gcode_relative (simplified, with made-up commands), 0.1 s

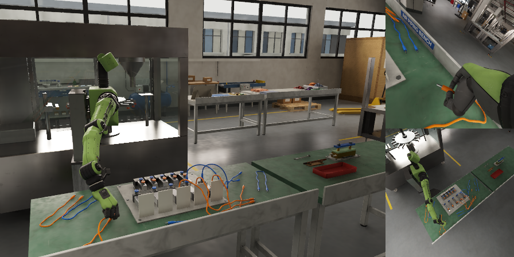R 45 -814 937, 3 11 -99, 53 -85 -8, 0, tips 19 37 105, 19 57 107, 7 45 63, -10 43 56. Base. Camera 38 -2046 1629, 28 93 -24, 96 -28 1

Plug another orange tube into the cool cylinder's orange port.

G91 G1 X-2.2 Y-11.8 Z2.9 A-2.5 B-0.5 C-3.0 S0.0
